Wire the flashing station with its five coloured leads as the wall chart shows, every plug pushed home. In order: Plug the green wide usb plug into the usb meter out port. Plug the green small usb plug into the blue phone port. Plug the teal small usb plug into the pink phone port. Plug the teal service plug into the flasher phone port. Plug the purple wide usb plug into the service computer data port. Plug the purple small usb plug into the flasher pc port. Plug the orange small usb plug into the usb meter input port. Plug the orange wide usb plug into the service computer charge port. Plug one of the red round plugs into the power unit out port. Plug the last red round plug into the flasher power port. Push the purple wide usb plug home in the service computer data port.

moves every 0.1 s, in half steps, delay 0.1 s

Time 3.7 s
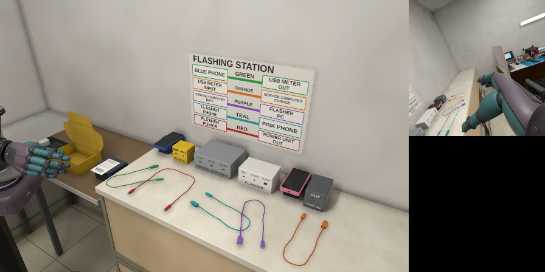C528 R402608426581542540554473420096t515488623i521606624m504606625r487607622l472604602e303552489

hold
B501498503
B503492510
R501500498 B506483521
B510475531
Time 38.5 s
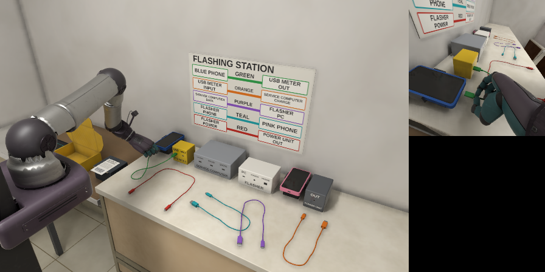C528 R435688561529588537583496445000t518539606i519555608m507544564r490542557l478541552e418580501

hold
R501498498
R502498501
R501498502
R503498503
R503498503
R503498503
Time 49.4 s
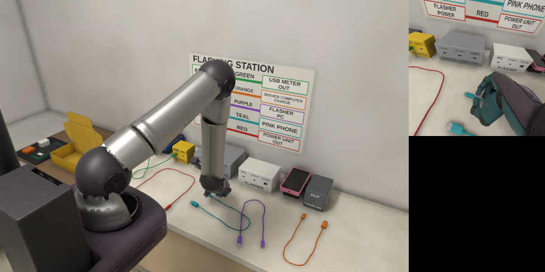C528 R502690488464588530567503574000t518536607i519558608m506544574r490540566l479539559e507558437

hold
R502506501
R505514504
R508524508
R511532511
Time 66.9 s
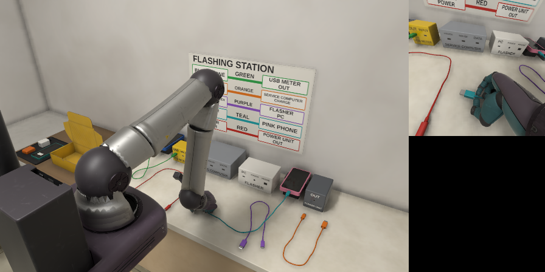C528 R490698476467589532574503568000t517536606i519558607m507543575r490540566l479539559e501567447

hold
Ri500496501
Rt500501499i500498499
Rt501505497i501495497m500500497r500500498l500500498
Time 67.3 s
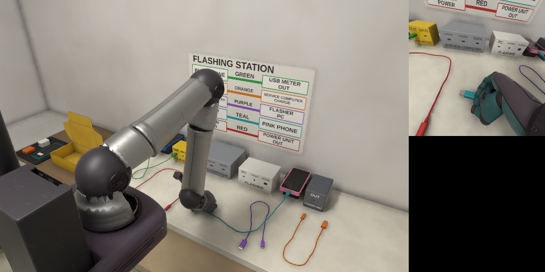C528 R490698476467589532574503568000t518538607i519555608m507543575r490540566l479539559e500567447

Rt501509495i502492495r500500497l501500497
R499500498t501509495i502491495m500500497
R499494498m500500497r500500497l501501497
R499488498m500500497r500500497
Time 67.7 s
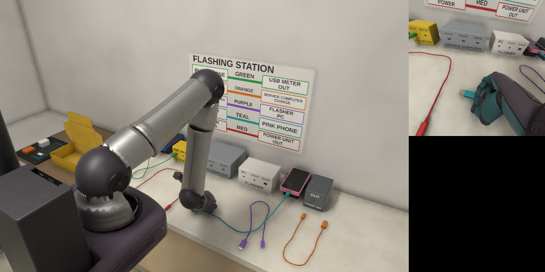C528 R490698476467589532574503568000t518539606i520554607m507543572r490540563l479539557e500567448

R499480498t500506497i500495497m500500497l500500498
R499474498t500503499i499497499m500500497r500500497l500500498
R499470498t500503498m500500497l500500498
R501468498m500500497r500501497l500501498
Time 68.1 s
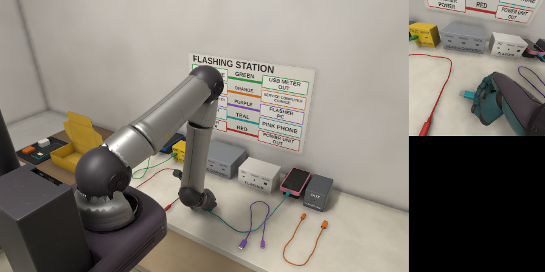C528 R490696476467589532573503568000t518539606i519554607m507544568r491540560l479540554e500564447

R501472498i501496498m500500497
R501478498
Rm500501498r499501499l500501499
hold
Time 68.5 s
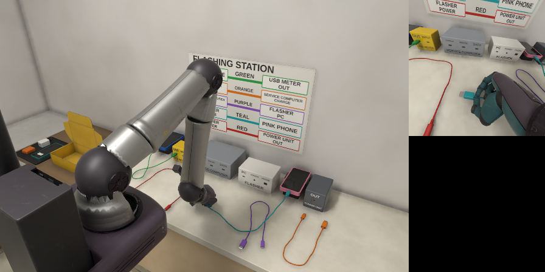C528 R490691476467589532574503568000t517538606i519554608m507544565r491541558l479541552e499559445

hold
hold
R505498497502504501500
R513498499505510504500
R527496499509520507500
